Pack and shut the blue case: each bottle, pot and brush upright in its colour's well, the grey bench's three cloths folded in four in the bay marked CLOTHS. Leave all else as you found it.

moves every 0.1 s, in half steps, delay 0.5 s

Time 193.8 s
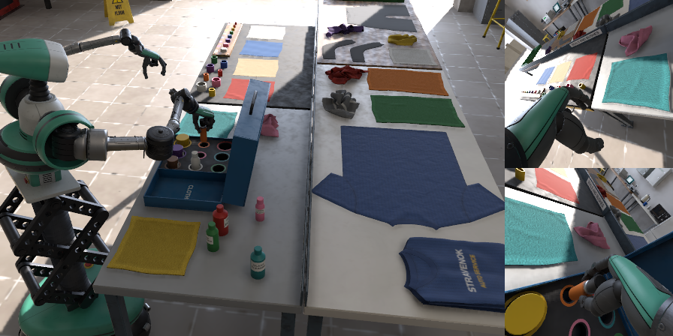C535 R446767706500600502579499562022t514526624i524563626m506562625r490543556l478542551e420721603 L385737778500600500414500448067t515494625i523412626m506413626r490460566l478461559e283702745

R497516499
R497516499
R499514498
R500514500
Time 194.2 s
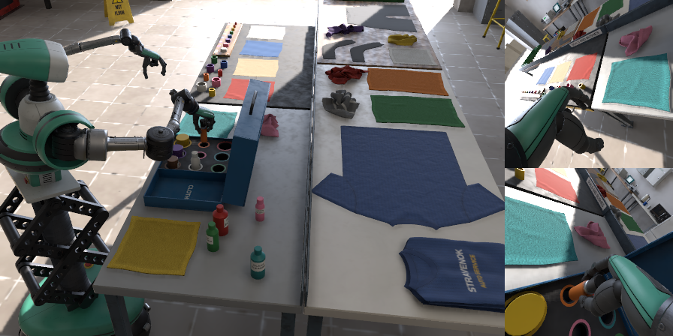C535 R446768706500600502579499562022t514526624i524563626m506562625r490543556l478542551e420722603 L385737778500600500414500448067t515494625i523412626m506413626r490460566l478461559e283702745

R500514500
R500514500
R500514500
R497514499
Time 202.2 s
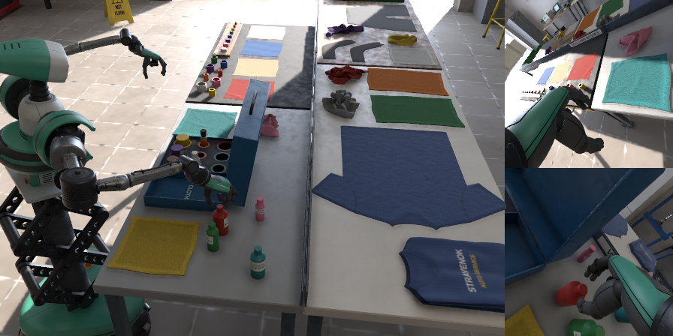C535 R472764576501600500592499539046t515517624i524578625m506578626r490540566l479539560e380703517 L385737778500600500414500448067t515494625i523412626m506413626r490460566l478461559e283702745

hold
hold
Rt500505500i500495500m500494499
hold
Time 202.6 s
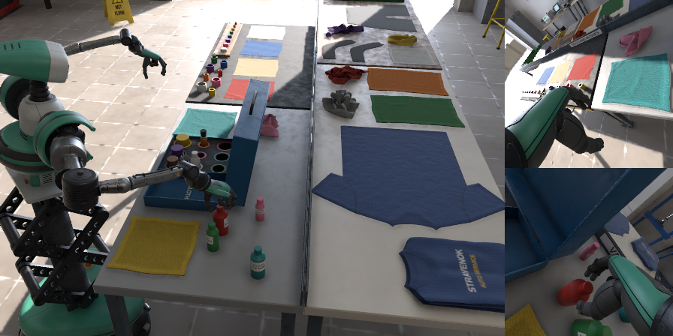C535 R471769576500600500592500539048t515515624i524578625m506578626r490540566l479539560e380704517 L385737778500600500414500448067t515494625i523412626m506413626r490460566l478461559e283702745

Rt500505500m500495500
Rt500504500i500496500m500496500
Rt500503500i500496500m500496500
Rt500503500i500496500m500495500
Rt500503500i500496500m500495500
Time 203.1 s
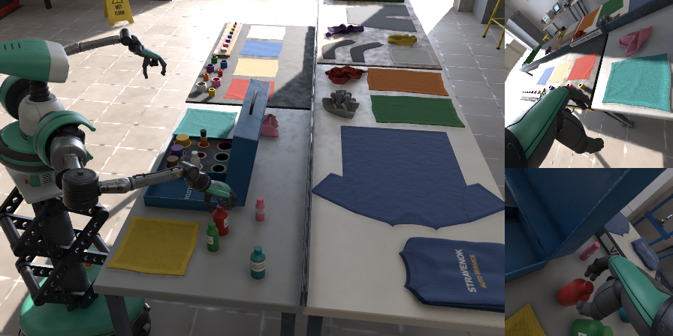C535 R472769576501600500592499539046t515516624i524577625m506577625r490540566l479539560e380704517 L385737778500600500414500448067t515494625i523412626m506413626r490460566l478461559e283702745

Rt500504500i500496500m500496500
Rt500504500i500496500m500495500
Rt500504500i500496500m500495500
Rt500504500i500496500m499500500
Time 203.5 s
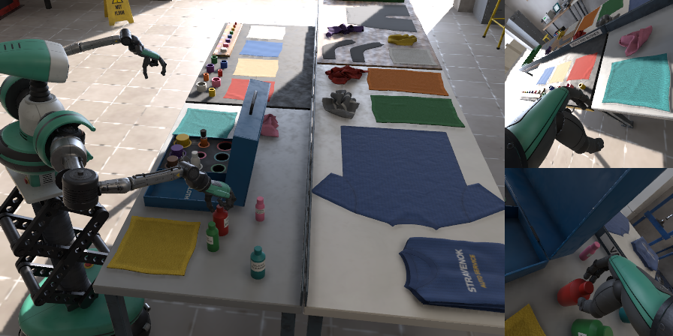C535 R472769576501600500592499539034t515522624i524571625m506571625r490540566l479539560e380704517 L385737778500600500414500448067t515494625i523412626m506413626r490460566l478461559e283702745

Rt500504500i500496500m500501500
Rt500499500i500496500m500502500
Rt500502500i500499500m500498500
Rt501509498i499497499m500495499r500500498l500500498
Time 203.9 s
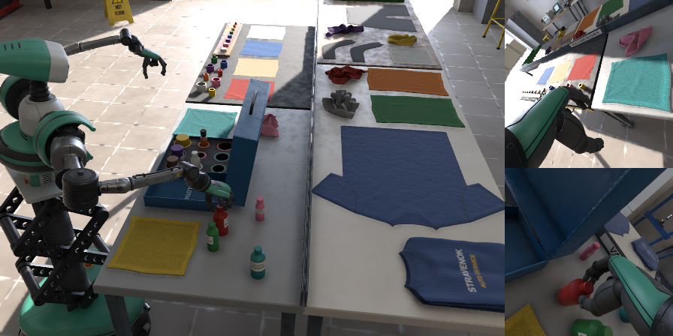C535 R472769576501600500592499539025t515526624i524566625m506565625r490540566l479539560e380704517 L385737778500600500414500448067t515494625i523412626m506413626r490460566l478461559e283702745

Rt501517495i499494498m500492497r500500497
Rt501518494i499493497m500492496l501500497
Rt501514496i499493498m500493497r500500497l501501497
Rr500500497
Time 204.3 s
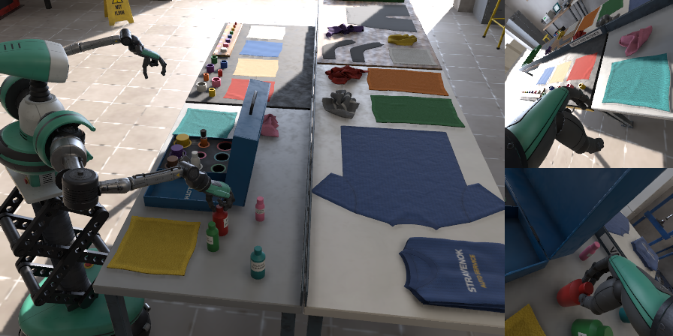C535 R471769575501600500592499539021t515528625i524563626m506565625r490540566l479539560e380704517 L385737778500600500414500448067t515494625i523412626m506413626r490460566l478461559e283702745

Rl500500498
Rr500500497l500500498
R500494500
R500486500r500500497l500501498
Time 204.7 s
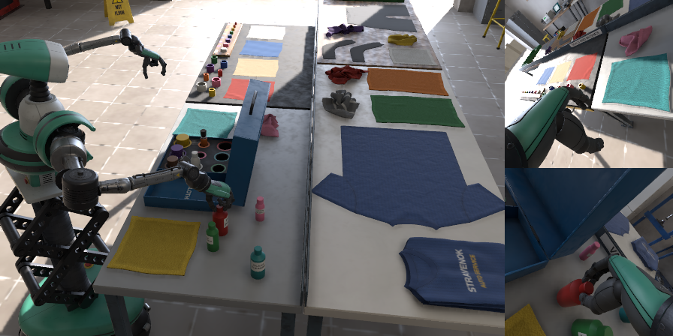C535 R471769575501600500592499539018t515530624i524562625m506563625r490540564l479539558e380704517 L385737778500600500414500448067t515494625i523412626m506413626r490460566l478461559e283702745

R500474500t502514496r499501498l500501498
R498464501t502516495i498491497m499491497l500501498
R498450501t502518495i498490497r500501499
R498436501t502519494m499490496r500501499l500501499
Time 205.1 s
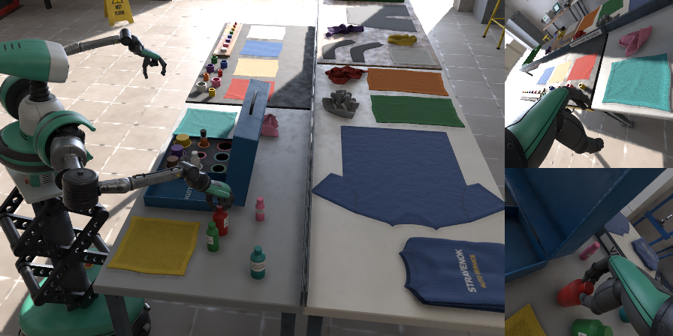C535 R471769575501600500592499539018t515530624i524562625m507563625r491540561l479539555e380704517 L385737778500600500414500448067t515494625i523412626m506413626r490460566l478461559e283702745

R491428509r500501499l500501499
R475428521
R455440537501496502500
R440464551501494502500r500501499e488504494
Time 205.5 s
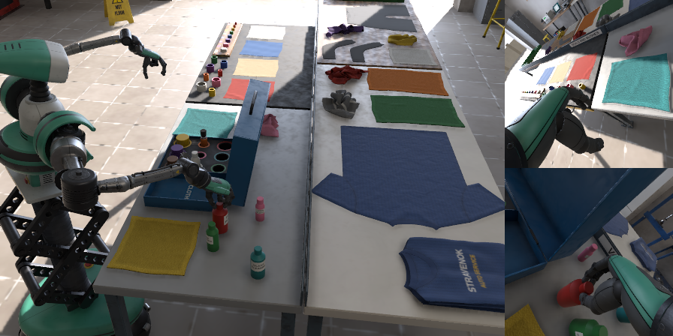C535 R472765575501600500592499539018t515530624i524562625m506563625r490541558l479541552e380704517 L385737778500600500414500448067t515494625i523412626m506413626r490460566l478461559e283702745

R436486561498494501500e496506497
R445494570498494501500
R461498581500494500500
R480498589501494502500
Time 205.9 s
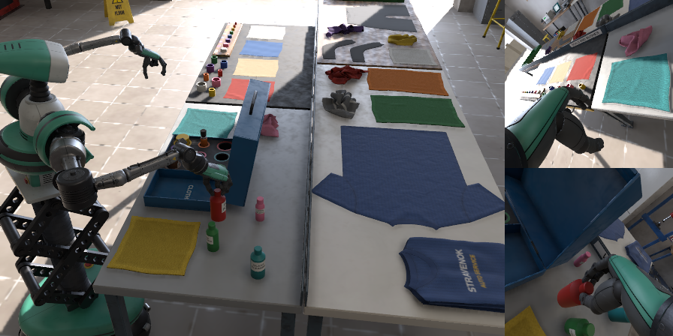C535 R469751578501600500592499539017t515530624i524562625m506562625r490542557l478542551e378703516 L385737778500600500414500448067t515494625i523412626m506413626r490460566l478461559e283702745

R497496592501492502500
R509496593500492500500
R512496592500494500500
R512494592502494499500
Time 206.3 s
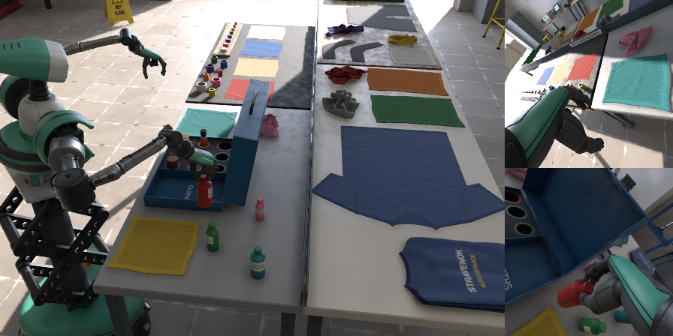C535 R457746590501600499590500543017t515530624i524562625m505562625r490542556l478542551e377703516 L385737778500600500414500448067t515494625i523412626m506413626r490460566l478461559e283702745

R512494592502494499500
R512494592500494500500
R513494593500494500500
R513494593502494499500
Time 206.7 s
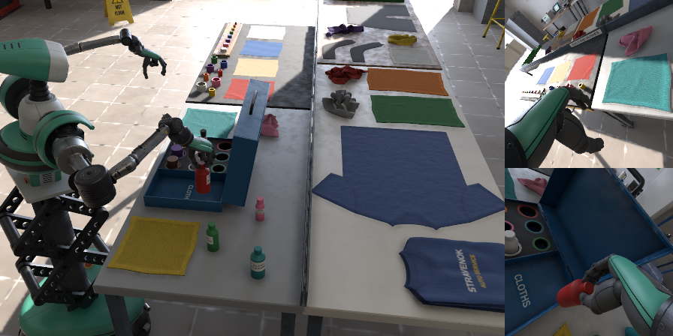C535 R455745610500600500588500548017t515530624i524562625m505562625r490542556l478542551e391705523 L385737778500600500414500448067t515494625i523412626m506413626r490460566l478461559e283702745

R512496592501494497500e545508576
R510494591499494498500
R512494592500494500500
R512496592502494499500
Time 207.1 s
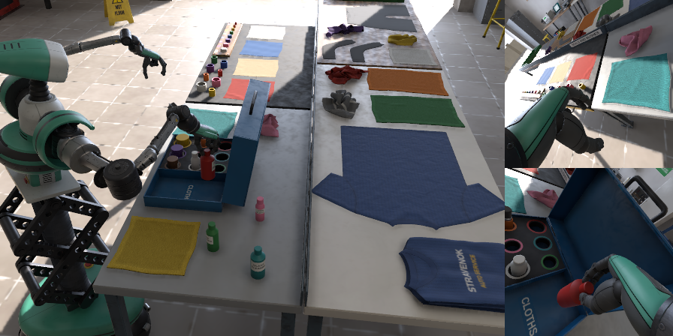C535 R458745630499600500586501552017t515530624i524562625m505562625r490542556l478542551e407710537 L385737778500600500414500448067t515494625i523412626m506413626r490460566l478461559e283702745

R514496591
R514496591501496497500
R514498591501496497500
R514498591503496496500
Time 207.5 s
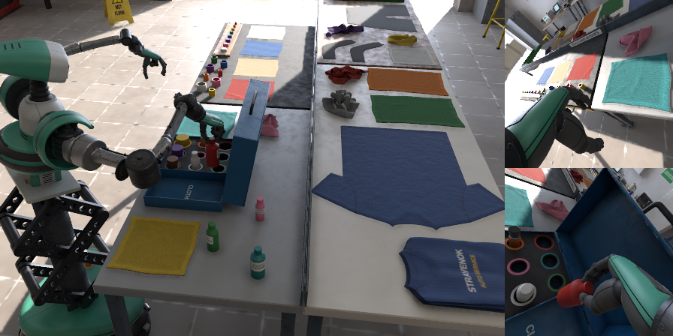C535 R461744650500600499583500555017t515530624i524562625m505562625r490542556l478542551e417712555 L385737778500600500414500448067t515494625i523412626m506413626r490460566l478461559e283702745

R515498592e499492587
R515498592503498496500e493488588
R514502586
R514508580502496499500
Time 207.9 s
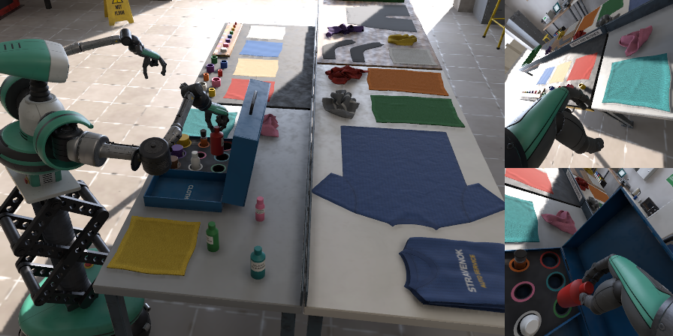C535 R464743670500600500581500558017t515530624i524562625m505562625r490542556l478542551e423713574 L385737778500600500414500448067t515494625i523412626m506413626r490460566l478461559e283702745

R510522559
R506538531
R503542507
R501532497
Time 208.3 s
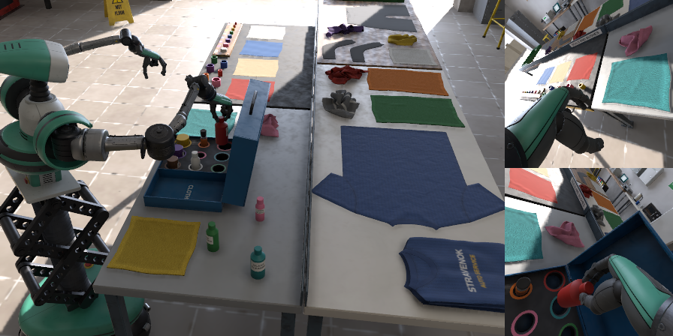C535 R467744690501600500580499560017t515530624i524562625m505562625r490542556l478542551e423712593 L385737778500600500414500448067t515494625i523412626m506413626r490460566l478461559e283702745

R501516497
R499506498501500497500
hold
hold
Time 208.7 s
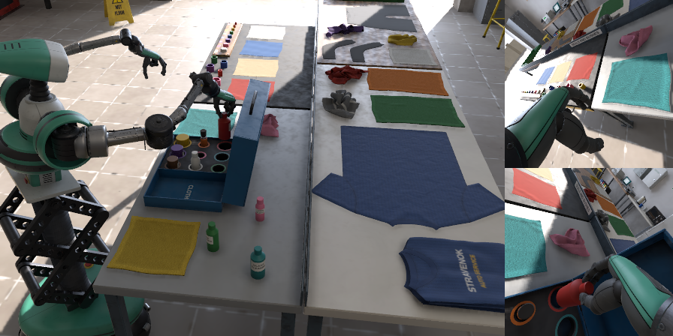C535 R469749703501600500579499562017t515530624i524562625m505562625r490542556l478542551e420713607 L385737779500600500414500448067t515494625i523412626m506413626r490460566l478461559e283702745

hold
R500506500
R501514502
R499516503t501519494i498489496m500492497
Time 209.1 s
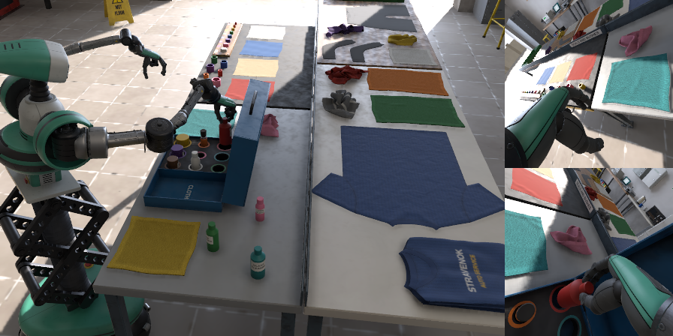C535 R469754703502600501579498562017t515530624i524562625m505562625r490542556l478542551e420715607 L385737778500600500414500448067t515494625i523412626m506413626r490460566l478461559e283702745

R498514501
R500514500
R500514500
R500512500
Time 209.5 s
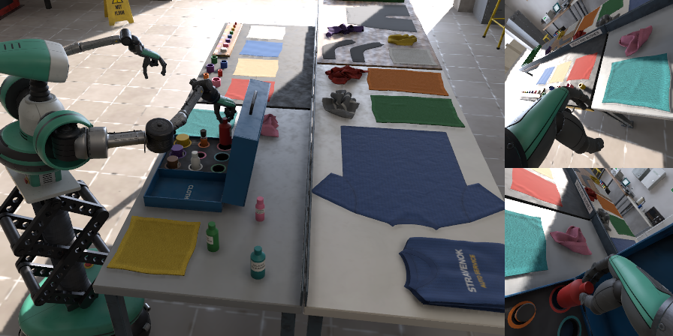C535 R469754703502600501579497562017t515530624i524562625m505562625r490542556l478542551e420716606 L385737778500600500414500448067t515494625i523412626m506413626r490460566l478461559e283702745

R499512498
R499514498
R499514498
R500512500
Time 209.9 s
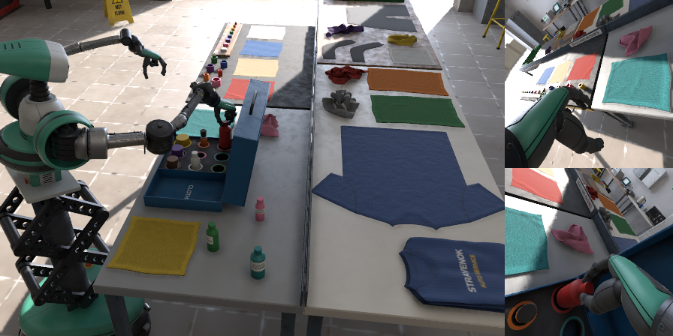C535 R469758703502600501579498562017t514530624i523561625m506562625r490542556l478542551e419717607 L385737778500600500414500448067t515494625i523412626m506413626r490460566l478461559e283702745

R498512501
R497514499
R499514498
R501512497
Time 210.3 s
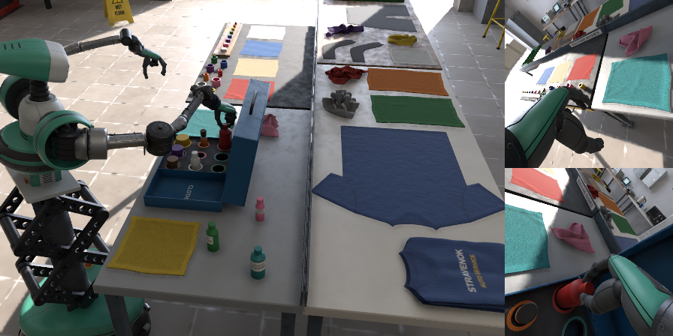C535 R470762703502600501579497562017t514530624i523561625m506563625r490542556l478542551e419719607 L385737778500600500414500448067t515494625i523412626m506413626r490460566l478461559e283702745

R500510500e501496502
R500506500
hold
hold
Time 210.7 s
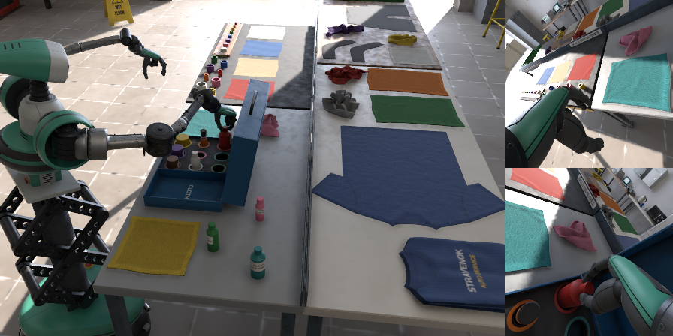C535 R469765703502600501579498562017t514530624i523561625m506563625r490542556l478542551e419720607 L385737778500600500414500448067t515494625i523412626m506413626r490460566l478461559e283702745

hold
R500500500t502510497i499495498m500495498
R500498500t500501500i500500501m500500501
Rt500499500i500501500m500501500
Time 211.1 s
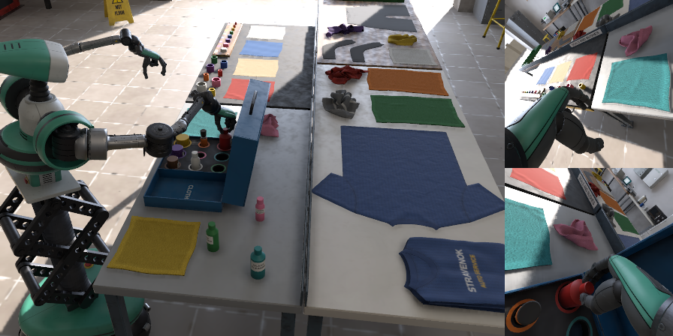C535 R469767703502600501579497562017t514530624i523561625m506562625r490542556l478542551e419720607 L385737778500600500414500448067t515494625i523412626m506413626r490460566l478461559e283702745

Rt500499500i500502500m500502500
Rt500499499i500502499m500502499
Rt500498500i500503500m500503500
Rt500492500i500509500m500509500r500500503l501498502
Rt501488500i500511500m500510500r500499504l501498503
Rt501492500r500498507l501498506
Rt501497500m501504500l500499505
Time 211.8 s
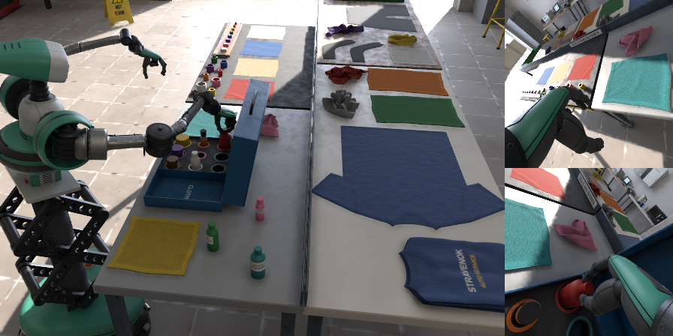C535 R469767703502600501579497562021t514528624i523563625m506564626r490542556l478542551e419720607 L385737778500600500414500448067t515494625i523412626m506413626r490460566l478461559e283702745

Rt500501500r500500504l500499503
Rr500500502l500500502
R500496500t500498500i500503500m500503500r500500502l500500502
R499488498
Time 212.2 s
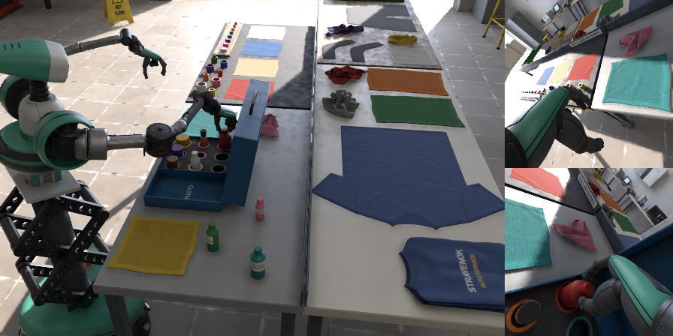C535 R469767703502600501579497562036t514521624i523571625m506572625r490542558l479540553e419720607 L385737778500600500414500448067t515494625i523412626m506413626r490460566l478461559e283702745

R499478498r500500502
R500466500
R499454498498500501500
R495444485
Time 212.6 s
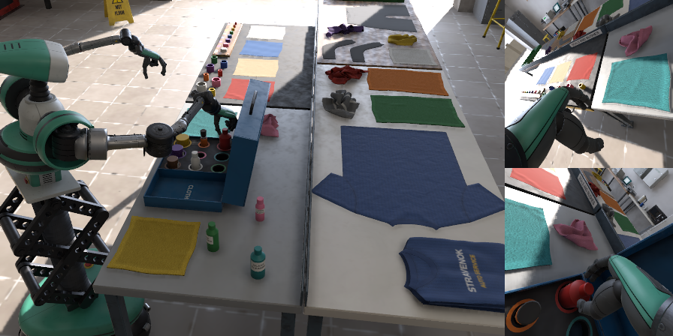C535 R469767703502600501579497562043t515518624i524575625m507576625r490541564l479539558e419720607 L385737778500600500414500448067t515494625i523412626m506413626r490460566l478461559e283702745

R490442465
R485460436
R480482416
R478496406e513500401
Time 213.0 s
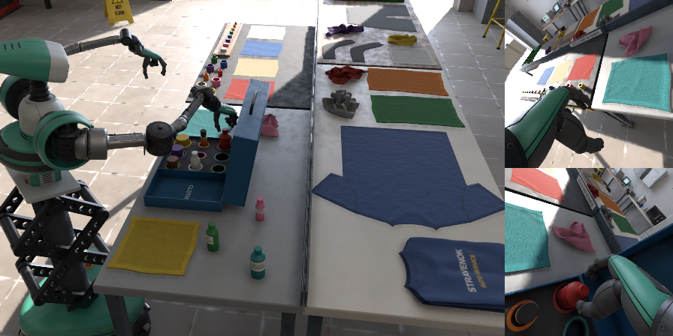C535 R469760703502600501579498562048t515516624i524578625m506578625r490541566l478539559e419718607 L385737778500600500414500448067t515494625i523412626m506413626r490460566l478461559e283702745

R475500406499500503500
R476500407
R476502407
R475502406
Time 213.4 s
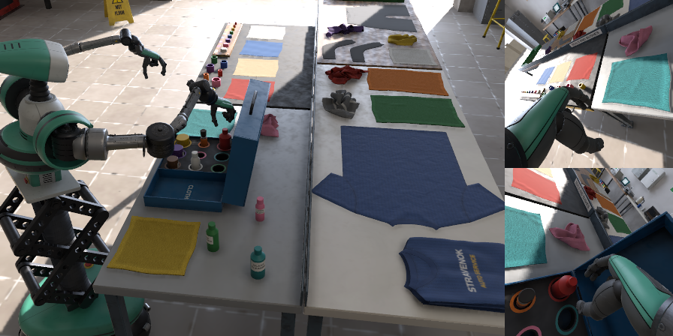C535 R467752694503600501579498562048t515516624i524578625m506578625r490541566l478539559e422716598 L385737779500600500414500448067t515494625i523412626m506413626r490460566l478461559e283702745

R475500406499500503500
R476500407
R478500406
R481500405
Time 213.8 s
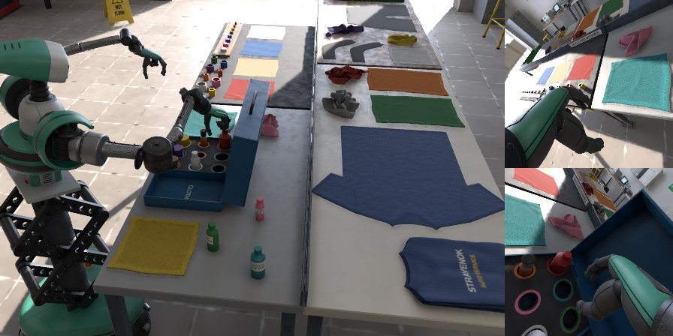C535 R462751674502600501579498562048t515516624i524578625m506578625r490541566l478539559e423716577 L385737778500600500414500448067t515494625i523412626m506413626r490460566l478461559e283702745

R484502406497498504500
R489500406
R493500406498498501500
R497500404500496500500
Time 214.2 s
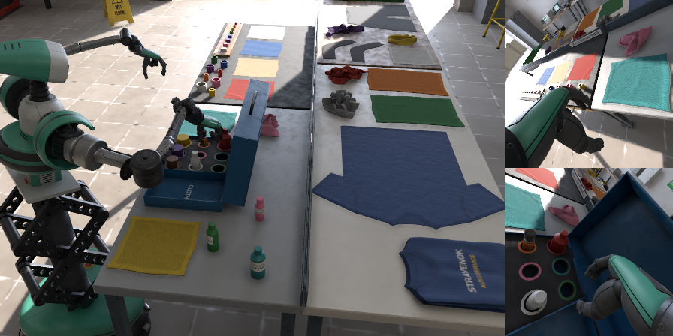C535 R457751654501600501579498561048t515516624i524578625m506578625r490541566l478539559e418715557 L385737778500600500414500448067t515494625i523412626m506413626r490460566l478461559e283702745

R497500406
R499498405501496502500
R499500405498496501500e429480449
R499500405498496501500
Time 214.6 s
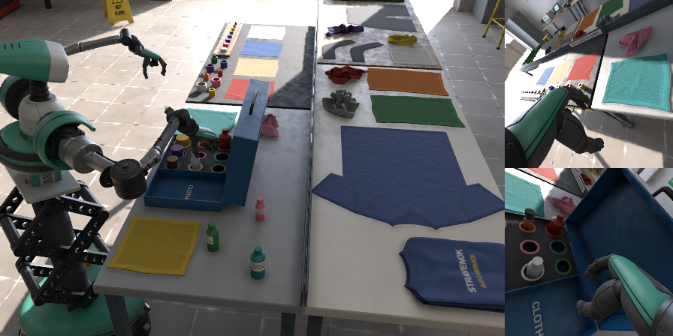C535 R454752634500600500578500562048t515516624i524578625m506578625r490541566l478539559e408712539 L385737778500600500414500448067t515494625i523412626m506413626r490460566l478461559e283702745

R500498407501496502500
R502500406501496502500
R507500408500496500500
R522500412500494500500
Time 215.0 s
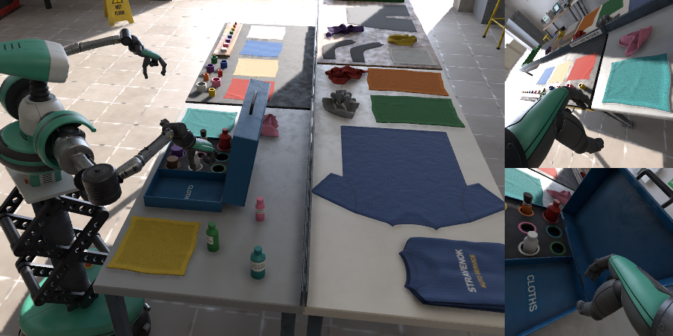C535 R453752613501600500577499564048t515516624i524578625m506578625r490541566l478539559e393706525 L385737778500600500414500448067t515494625i523412626m506413626r490460566l478461559e283702745

R541500419502492504500
R562500435503490505500
R579502452505488506500
R589504464506488508500
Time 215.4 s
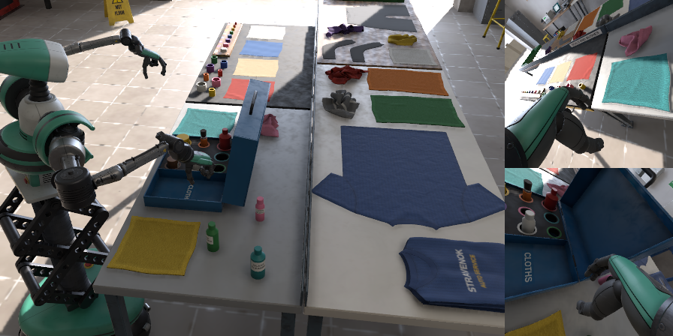C535 R454752593500600501575499567048t515516624i524578625m506578625r490541566l478539559e377702516 L385737778500600500414500448067t515494625i523412626m506413626r490460566l478461559e283702745

R592504474505488506500
R593504480507488506500
R593504487507488506500
R593510505504490505500
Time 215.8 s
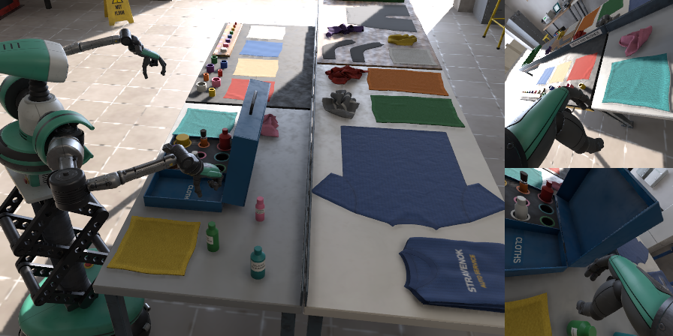C535 R464752577498600502570500571048t515516624i524578625m506578625r490541566l478539559e374702515 L385737778500600500414500448067t515494625i523412626m506413626r490460566l478461559e283702745

R587518525
R576524544500498500500
R562524552
R550522549
